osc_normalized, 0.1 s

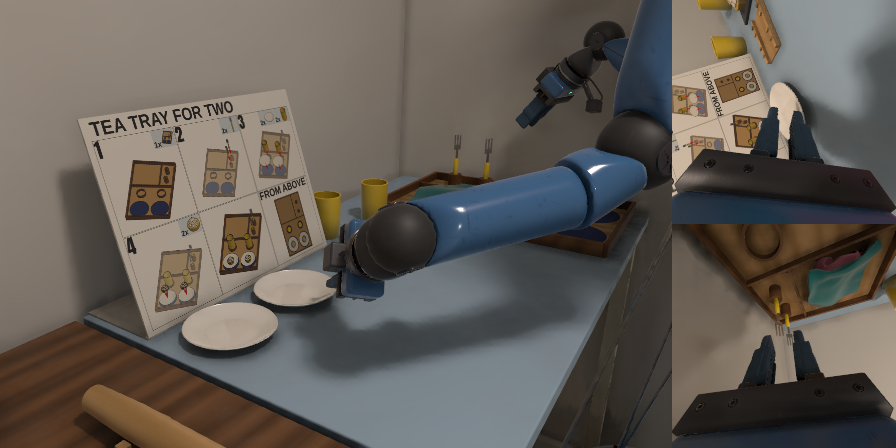R 467 -241 201, 64 -4 -77, 7 100 0, 26. L 422 443 67, 75 -39 -54, -34 47 -81, 18. Base. Camera -87 1016 411, 63 -70 -33, -74 -67 0

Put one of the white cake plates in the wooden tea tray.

[0.000, 0.000, 0.000, 0.000, 0.000, 0.000, 0.44, 0.007, 0.090, -0.024, -0.098, 0.014, 0.047, 0.62, 0.000, 0.000, 0.000]
